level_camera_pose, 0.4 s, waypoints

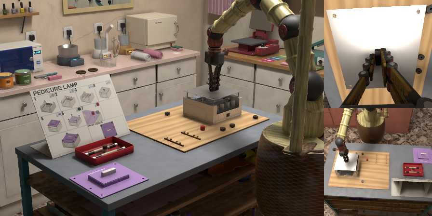R 260 681 2398, -1 100 0, 68 1 -73, 13. Base. Camera 844, 0 31 95, 100 0 0
R565670849499600500568501427013 B500500500

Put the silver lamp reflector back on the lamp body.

R565670849500600501567501426000
